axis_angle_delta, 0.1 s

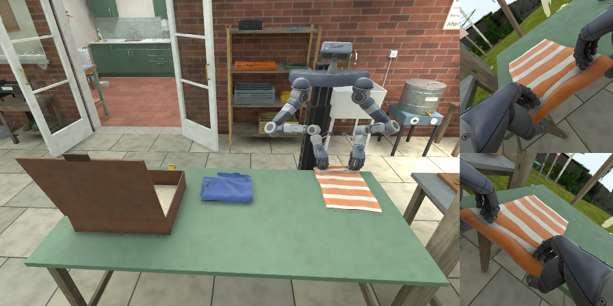R 451 -85 827, 1 16 -99, 99 14 3, 38, tips 14 21 124, 21 73 126, 4 74 125, -13 74 122, -27 76 109. L 453 85 827, 0 -16 -99, -99 17 -3, 36, tips 14 -22 124, 21 -72 125, 4 -73 125, -12 -74 121, -28 -75 109. Base. Camera 1811 -606 1744, -85 -5 -52, -5 100 -2

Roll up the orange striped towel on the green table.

right position: -0.4 -0.1 -0.3; rotation: -0.03 -1.00 0.00 3.0; gripper: 4.9; thumb: 0.1 -0.5 0.0; index: 0.0 0.5 0.0; middle: 0.0 0.8 0.0; ring: 0.0 0.6 0.0; little: 0.0 0.5 0.0
left position: -0.2 0.1 -0.2; rotation: -0.01 -1.00 0.00 3.2; gripper: 4.4; thumb: 0.1 0.4 0.0; index: -0.1 -0.5 0.0; middle: 0.0 -0.6 0.0; ring: 0.0 -0.5 0.0; little: 0.0 -0.3 0.0
base: 0.0 0.0 0.0
